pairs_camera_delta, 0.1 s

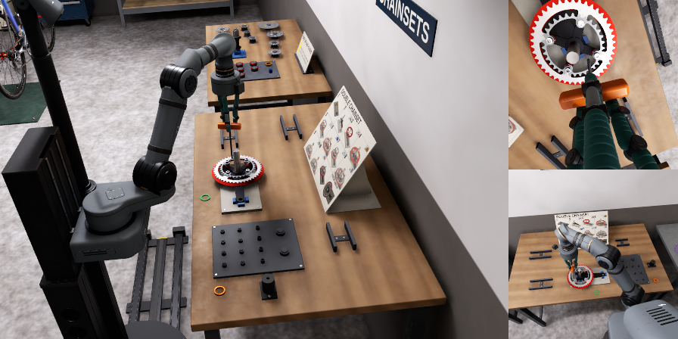R -89 -160 1764, 5 82 57, -93 24 -27, 27. Base. Camera 1070, -5 -82 -57

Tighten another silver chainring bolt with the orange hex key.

position x=+5 y=-1 z=-1 rotation rx=-0.6 ry=-15.7 rz=-11.2 grip=-27
